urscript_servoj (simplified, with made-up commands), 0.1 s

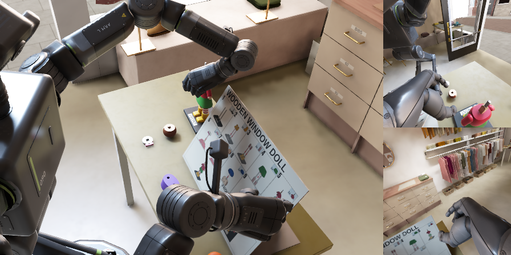R joints 85 50 -59 111 -121 65 -81, 570 -130 375, 28 71 -65, 93 -37 0, 24, tips 15 20 124, 15 74 125, 6 43 74, -10 40 66, -21 39 60. L joints 120 37 -140 70 126 -113 -134, 429 410 222, -15 45 -88, 95 33 0, 32, tips 15 -14 125, 16 -79 126, 7 -43 74, -10 -40 66, -21 -39 59. Torso joints 244. Base. Camera 424 -565 982, -1 72 -70, 100 2 1
right: servoj([1.4909, 0.8793, -1.0297, 1.9336, -2.1087, 1.1397, -1.4152])
right: rq_move(190)
right: set_thumb([0.015, 0.020, 0.124])
right: set_index([0.015, 0.074, 0.125])
right: set_middle([0.006, 0.043, 0.074])
right: set_ring([-0.010, 0.040, 0.066])
right: set_little([-0.021, 0.039, 0.060])
left: servoj([2.0955, 0.6518, -2.4409, 1.2199, 2.1923, -1.9682, -2.3432])
left: rq_move(169)
left: set_thumb([0.015, -0.014, 0.125])
left: set_index([0.016, -0.079, 0.126])
left: set_middle([0.007, -0.043, 0.074])
left: set_ring([-0.010, -0.040, 0.066])
left: set_little([-0.021, -0.039, 0.059])
set_torso([0.244])
set_base([0.000, 0.000, 0.0000])

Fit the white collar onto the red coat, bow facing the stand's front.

right: servoj([1.4920, 0.8781, -1.0295, 1.9318, -2.1089, 1.1401, -1.4157])
right: set_thumb([0.015, 0.019, 0.124])
right: set_middle([0.006, 0.044, 0.074])
right: set_little([-0.021, 0.040, 0.060])
left: servoj([2.1050, 0.6765, -2.4090, 1.4431, 2.2253, -1.8865, -2.1650])
left: set_index([0.016, -0.080, 0.126])
set_base([0.000, 0.000, -0.0001])
